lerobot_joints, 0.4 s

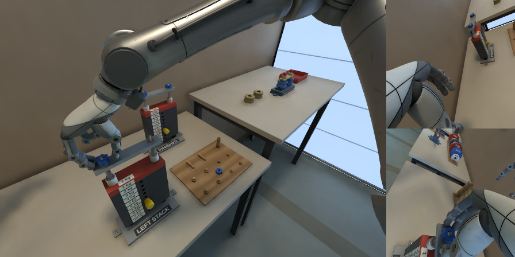R joints 125 41 -91 120 125 -32 -4, 432 134 303, 2 -1 -100, -12 99 -1, 33, tips 14 23 134, 26 72 136, 6 73 135, -12 45 62. L joints 99 106 -76 119 109 -64 12, 537 417 372, -1 0 -100, -91 42 1, 62, tips 12 -12 134, 26 -90 135, 7 -90 135, -11 -43 71. Torso joints 617. Base. Head -11 36. Camera 142 -16 572, 79 -15 -59, -19 -98 0
{"right_j1.pos": 125.4, "right_j2.pos": 41.4, "right_j3.pos": -91.4, "right_j4.pos": 119.8, "right_j5.pos": 124.6, "right_j6.pos": -32.2, "right_j7.pos": -4.1, "right_grip.pos": 32, "right_thumb_x.pos": 14.1, "right_thumb_y.pos": 23.3, "right_thumb_z.pos": 133.9, "right_index_x.pos": 26.2, "right_index_y.pos": 72.0, "right_index_z.pos": 135.7, "right_middle_x.pos": 6.0, "right_middle_y.pos": 72.5, "right_middle_z.pos": 134.6, "right_ring_x.pos": -11.5, "right_ring_y.pos": 45.5, "right_ring_z.pos": 61.8, "left_j1.pos": 99.5, "left_j2.pos": 105.9, "left_j3.pos": -75.9, "left_j4.pos": 119.0, "left_j5.pos": 109.4, "left_j6.pos": -64.4, "left_j7.pos": 12.5, "left_grip.pos": 60, "left_thumb_x.pos": 12.2, "left_thumb_y.pos": -11.8, "left_thumb_z.pos": 133.8, "left_index_x.pos": 25.9, "left_index_y.pos": -89.7, "left_index_z.pos": 135.0, "left_middle_x.pos": 7.2, "left_middle_y.pos": -90.0, "left_middle_z.pos": 135.0, "left_ring_x.pos": -10.7, "left_ring_y.pos": -43.2, "left_ring_z.pos": 71.1, "t1.pos": 617.4, "forward.pos": 0.0, "left.pos": 0.0, "turn_left.pos": 0.0, "pan.pos": -10.9, "tilt.pos": 35.8}

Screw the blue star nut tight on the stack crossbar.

{"right_j1.pos": 106.6, "right_j2.pos": 30.7, "right_j3.pos": -68.0, "right_j4.pos": 99.2, "right_j5.pos": 139.5, "right_j6.pos": -71.4, "right_j7.pos": -54.8, "right_grip.pos": 33, "right_thumb_x.pos": 14.4, "right_thumb_y.pos": 24.8, "right_thumb_z.pos": 133.9, "right_index_x.pos": 26.2, "right_index_y.pos": 75.1, "right_index_z.pos": 135.7, "right_middle_x.pos": 6.1, "right_middle_y.pos": 75.9, "right_middle_z.pos": 134.8, "right_ring_x.pos": -10.5, "right_ring_y.pos": 44.2, "right_ring_z.pos": 69.7, "left_j1.pos": 99.6, "left_j2.pos": 106.1, "left_j3.pos": -75.8, "left_j4.pos": 119.0, "left_j5.pos": 109.6, "left_j6.pos": -64.6, "left_j7.pos": 12.4, "left_grip.pos": 59, "left_thumb_x.pos": 11.7, "left_thumb_y.pos": -11.6, "left_thumb_z.pos": 133.8, "left_index_x.pos": 25.9, "left_index_y.pos": -89.6, "left_index_z.pos": 135.0, "left_middle_x.pos": 7.2, "left_middle_y.pos": -90.7, "left_middle_z.pos": 134.9, "left_ring_x.pos": -10.8, "left_ring_y.pos": -43.2, "left_ring_z.pos": 70.7, "t1.pos": 617.0, "forward.pos": 0.1, "left.pos": -0.1, "turn_left.pos": 0.0, "pan.pos": -10.9, "tilt.pos": 35.8}
